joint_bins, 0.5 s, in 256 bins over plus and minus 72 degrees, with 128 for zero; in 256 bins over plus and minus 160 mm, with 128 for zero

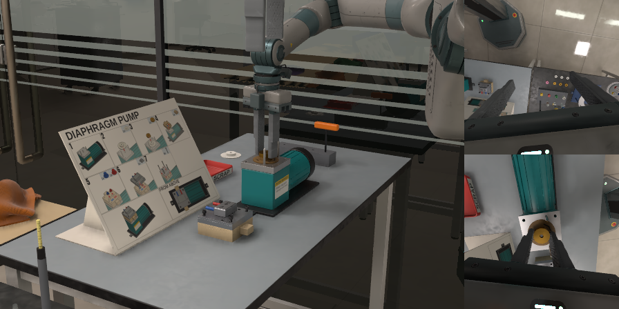R joints 89 49 -106 120 -99 76 -165, 508 -242 149, 0 0 -100, -84 55 0, 36. L joints 8 123 14 115 129 -94 28, 377 460 533, 0 0 -100, 0 100 0, 128. Torso joints 791. Base. Camera 205 1347 640, 23 -93 -30, -97 -24 0

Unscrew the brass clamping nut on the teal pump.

128 129 129 129 127 128 139 102 128 128 128 128 128 128 128 255 128 128 128 128
